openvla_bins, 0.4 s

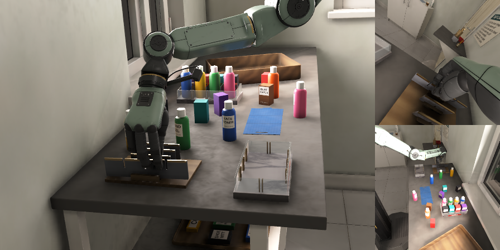R -73 81 1054, 6 94 34, -29 34 -89, 0, tips 20 47 148, 31 65 150, 8 66 150, -13 48 75. Base. Camera 482, -6 -94 -34

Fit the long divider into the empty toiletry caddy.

137 98 115 128 155 138 0 128 128 128 128 128 128 128 128 128 128 129 125 128 128 128
